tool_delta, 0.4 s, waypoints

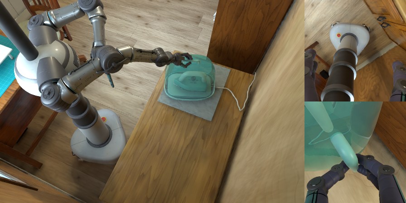R 114 949 685, 79 55 28, 5 -50 87, 5, tips 0 -11 96, 8 3 97, -8 6 97. L -257 977 625, 0 100 0, 35 0 -94, 83, tips 0 50 96, 8 -49 97, -8 -49 97. Camera 1199, -5 89 45, 100 6 0

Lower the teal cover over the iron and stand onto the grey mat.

R500500500500500500522t500491500i500515500m500511500 L500500500
